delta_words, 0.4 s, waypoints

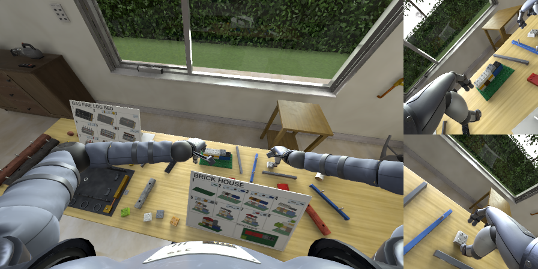R 395 705 380, 0 100 0, 19 0 98, 54, tips 15 12 124, 24 81 125, 7 81 126, -10 40 66, -22 40 59. L -13 598 345, 0 100 2, -40 2 -92, 55, tips 15 -12 124, 23 -81 125, 7 -82 125, -10 -41 65, -21 -39 59. Base. Head 0 52. Camera 766, 0 78 62, 100 0 0

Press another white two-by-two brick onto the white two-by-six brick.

R right 7 down 22 near 4 tipaway 0 close 1t500499500i500499500m500501499r500501500l501500500 L left 73 down 1 near 50 tipnear 1 cw 4 close 1t500500500i499500500m500500500r500501501l501500500 B500500500
